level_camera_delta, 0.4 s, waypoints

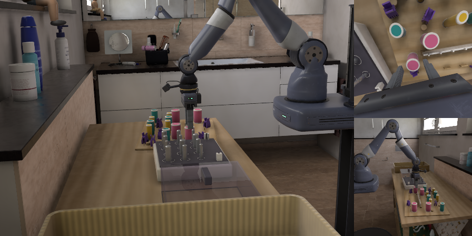R 35 393 1566, 0 100 0, -9 0 100, 54. Base. Camera 1256, -1 23 97, 100 3 0

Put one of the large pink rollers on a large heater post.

R500520500 B500500500
